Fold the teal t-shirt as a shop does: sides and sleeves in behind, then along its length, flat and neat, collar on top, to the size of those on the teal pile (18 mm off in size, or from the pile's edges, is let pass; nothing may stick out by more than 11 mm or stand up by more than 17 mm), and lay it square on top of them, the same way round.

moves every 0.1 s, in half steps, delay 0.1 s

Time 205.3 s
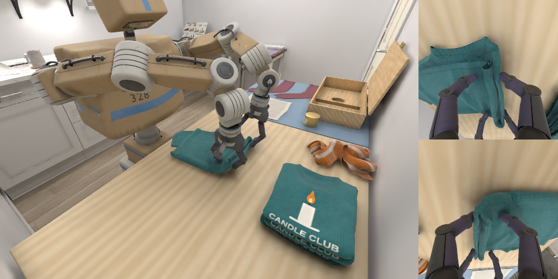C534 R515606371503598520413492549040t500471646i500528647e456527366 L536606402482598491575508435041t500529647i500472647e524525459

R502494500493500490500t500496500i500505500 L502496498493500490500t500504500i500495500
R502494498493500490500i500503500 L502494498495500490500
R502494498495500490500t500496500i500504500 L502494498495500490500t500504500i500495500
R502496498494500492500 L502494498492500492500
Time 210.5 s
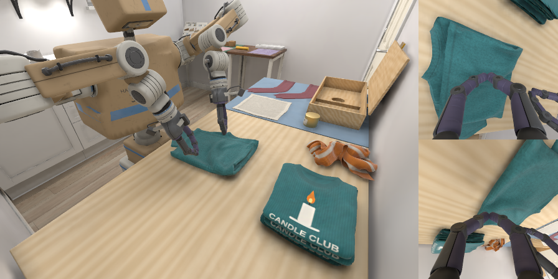C534 R488592371543589512509482598000t500495646i500508647e419525326 L512592398512590459469464412000t500505646i500492647e524507473

R469508512510526499500t500504498 L466506496497526490500e491498487
R469510512510526499500 L466508496497524490500
R469510514510526499500 L466510498499524490500
R473510514510524501500 L466510498498522492500
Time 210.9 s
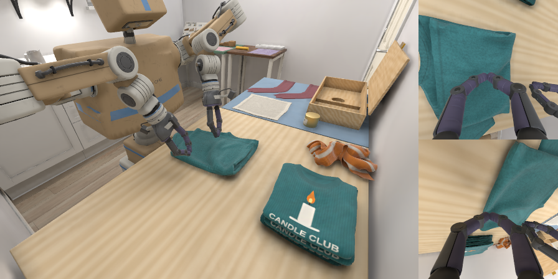C534 R481594373547588510527475593000t500495646i500508647e417526325 L505594397511589455451466420000t500505646i500492647e522507470

R475510515508520500500 L470510498496520492500i500505498
R479510513506518498500 L476510499496518494500
R481508513506514498500t500503499 L478508499498514494500
R485506511504512500500i500495498 L482506499498512496500t500497499
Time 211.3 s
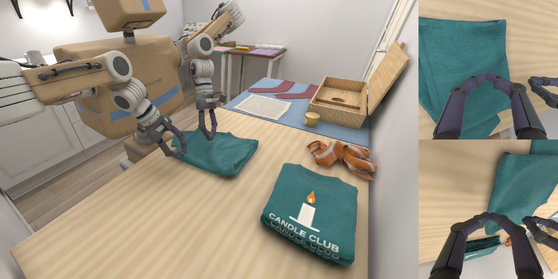C534 R477597375548587508539470587000t500495646i500508647e417527325 L500596396510588453440467427000t500505646i500492647e521508467

R490502507504510500500t500503498 L486504499498508496500i500504498
R494500506502506500500t500503498 L490502501500506498500
R496500506502504500500 L492500502500504498500
Lt500498498
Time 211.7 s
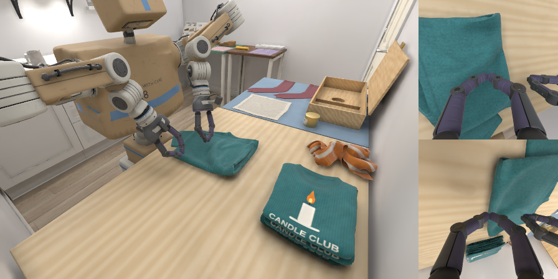C534 R476598376549587508544468584000t500495646i500508647e418526325 L497597395509587452435468431000t500505646i500492646e520508466

R498498504t500502499
hold
Ri500496498
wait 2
L502498504
R502498504
hold
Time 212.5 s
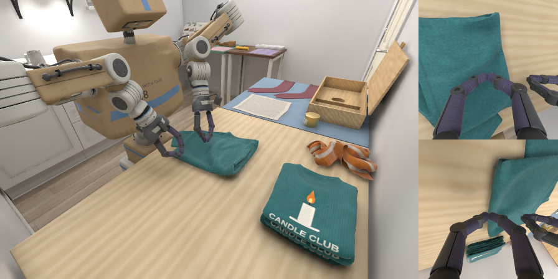C534 R475598376549587508544468584000t500495646i500508646e418526325 L497597395509587452435468431000t500505645i500492646e520508466

hold
hold
B497502500
B489509500
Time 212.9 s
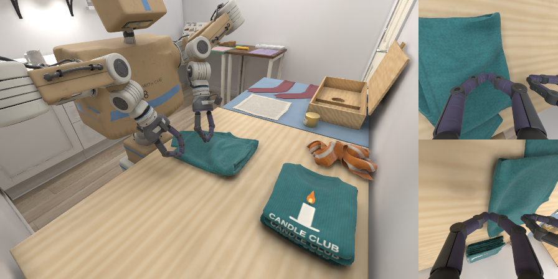C534 R476598376549587508544468584000t500495646i500508646e418527326 L497597395509587452435468431000t500505645i500492646e520508466

B476519500
B465528500
B458533499
B455536499
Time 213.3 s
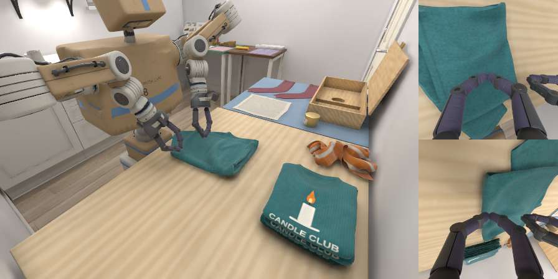C534 R472598390549587508544468584000t500495646i500508646e414526342 L494597409509587452435468431000t500505645i500492646e515508483

Li500503499 B456535500
B462531500
B472523500
Lt500498499 B483514500
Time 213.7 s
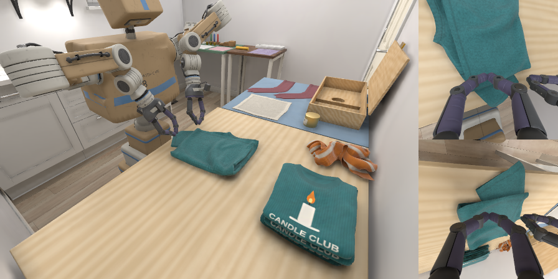C534 R466598411549587507544468584000t500495646i500508646e408527361 L487597430509587451435468431000t500505645i500492646e510508502

Rt500502498i500497498
hold
hold
Rt500502499
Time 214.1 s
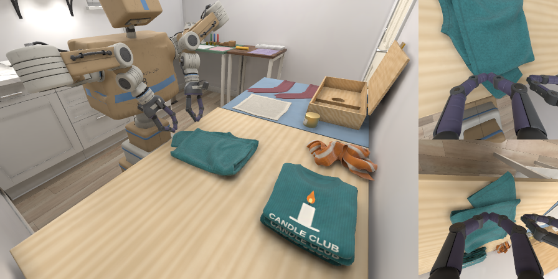C534 R465598413549587508544468584000t500494645i500508646e407527363 L487598433509587452435468431000t500506645i500492646e509509504

hold
hold
hold
R500502502 L500502502
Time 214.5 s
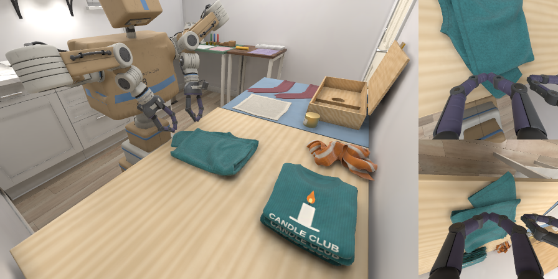C534 R465598414549587508544468584000t500494645i500508646e407527363 L487597433509587452435468431000t500506645i500492646e509508504

R500506502 L500506504
R500512504 L500512504
R502518504 L500518504
R502524504 L500524502
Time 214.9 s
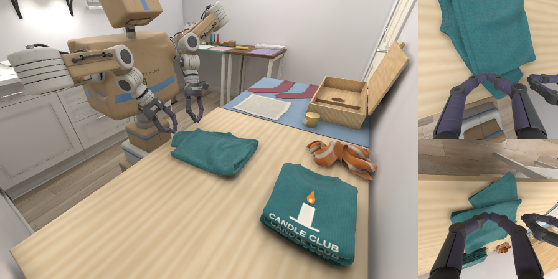C534 R465600414549587508544468584000t500494645i500508646e408529363 L487600433509587452435468431000t500506645i500492646e510510503

R502524502 L500526502
R502526502 L500528504
R504528502 L498528504
R502524504 L498524504
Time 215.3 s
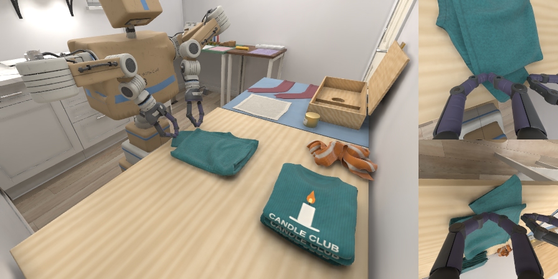C534 R466606414549587508544468584000t500494645i500508646e410534363 L487606433509587452435468431000t500506645i500492646e511515500

R502520504 L500520504
R502514504498498500500 L500514504
R500510502 L500510502t500492497i500510495
Lt500483491i500524486
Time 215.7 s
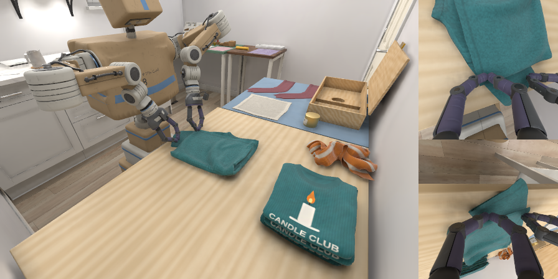C534 R466611414549587508543468584000t500494645i500508646e411538363 L487610433509587452435468431000t500505645i500492646e512518499

Rt500504499i500496499 Lt500474484i500536475
Rt500514495i500483492 Li500536475
Rt500523487i500470481
Rt500526483i500463474 Lt500475484i500537475
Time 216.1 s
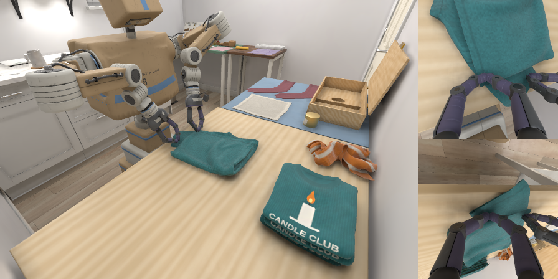C534 R466611414549587507543468584000t500497645i500508646e411538363 L487611433509587452435468431000t500503644i500493645e512518499

R500498504 L498498502
R500500504t500525484i500463475
L500500502t500476485i500537475
R502500502 L500500500
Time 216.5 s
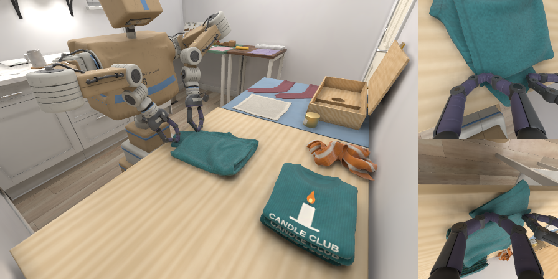C534 R466612414549587507543469584000t500498645i500508646e411538363 L487611433509587452435468431000t500502644i500492646e512518499

Ri500462475 L500500500
Rt500525484
R500500504 L500500502
Ri500462474
R500500502
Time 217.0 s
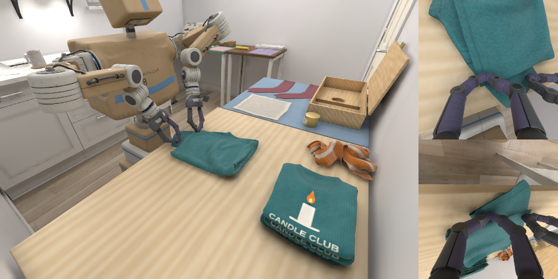C534 R467612414549587507543468584000t500498645i500508646e411539363 L487611433509587452435468431000t500502645i500493646e512518499

hold
R500500502
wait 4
L502500504
L504500508
L503498510
L505498512
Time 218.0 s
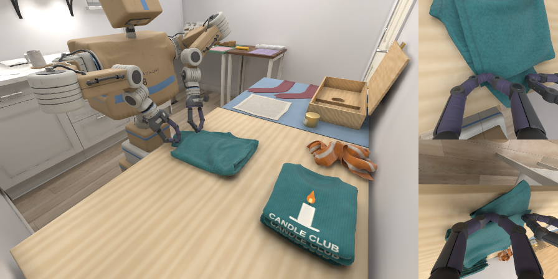C534 R467612414549587508543468584000t500499645i500508646e411539363 L487611434509587452435468431000t500503645i500493646e512518500

L507500512
L507500514
L509500517
L509498517t500475484
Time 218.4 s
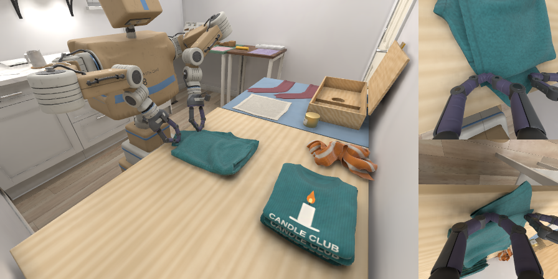C534 R467612414549587508543468584000t500499645i500508646e411539363 L489611436509587451435468431000t500503645i500493646e514518502

L509500517
L509500517
L509498517
L509498517
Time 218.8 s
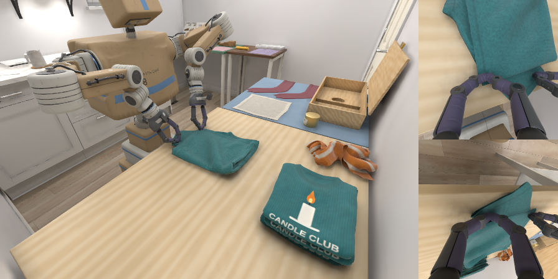C534 R467612414549587508543468584000t500499645i500508646e411539363 L491611439509587452435468431000t500503645i500493646e516518505

L509498515
L507498514
L505498512
L505500510
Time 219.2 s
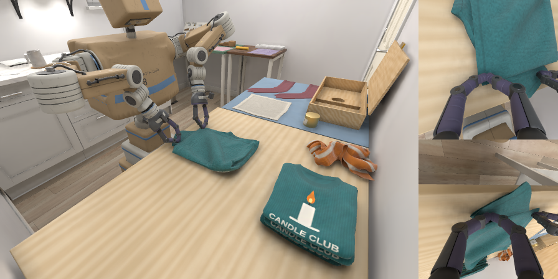C534 R467612414549587508543468584000t500499645i500508646e411539363 L493612442509587452435468431000t500502645i500493646e518518507

L504500508
L502498508
hold
hold
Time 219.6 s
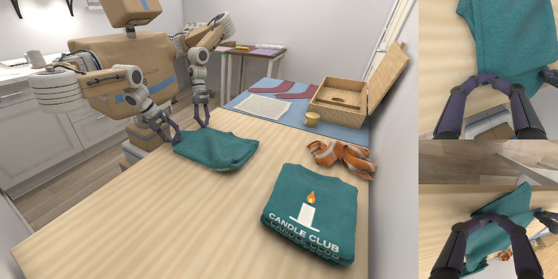C534 R467612414549587508543468584000t500499645i500508646e411539363 L493612443509587452435468431000t500502645i500493646e518518508

hold
L500498502
L502498504
L504498506
L503500510
L505500512
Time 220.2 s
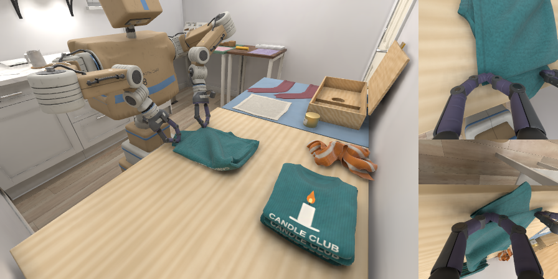C534 R467612414549587508543468584000t500499645i500508646e411539363 L494612443509587452435468431000t500502645i500493646e519518509

L505498512
L505498510
hold
hold
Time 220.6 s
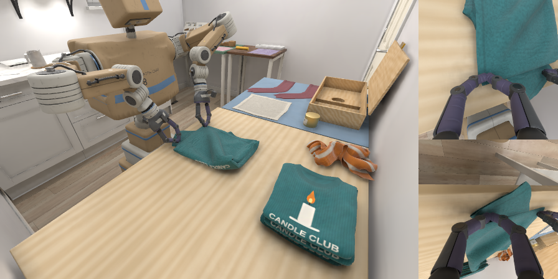C534 R467612414549587508543469584000t500499645i500508646e411539363 L495612445509587452435468431000t500502645i500493646e520518511

R500500502
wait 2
R500498502
R500496502 L500496502
R500494502 L500492502
R500490502 L500488502
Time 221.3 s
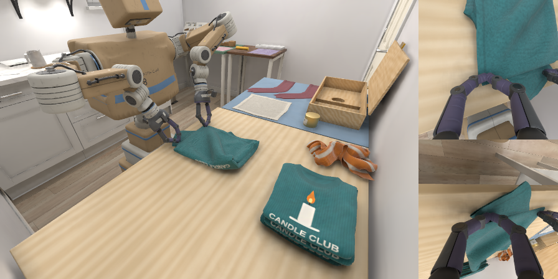C534 R467612414548587508543469584000t500498645i500508646e411538363 L496611445509587452435468431000t500502645i500493646e520518512

R498484502 L500482502
R498478502 L502478502
R498476502 L504474502500500498500
R498474504 L506474502
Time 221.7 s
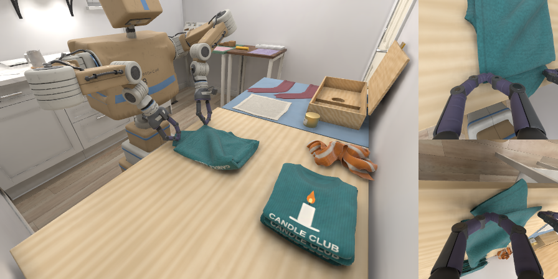C534 R467608414549587507543469584000t500498645i500508646e411536363 L496607445509587452435469431000t500502645i500493646e519515513

R500476504t500520487i500467479 L510474499500502496500t500480487i500532479
R500478504t500501496i500487492 L516476495500502494500t500499496i500512492
R502480504t500482500i500511499 L525476487500502494500t500518501i500489500
R504480506498500500500t500480501i500519501 L531476482500504492500t500523501i500480501
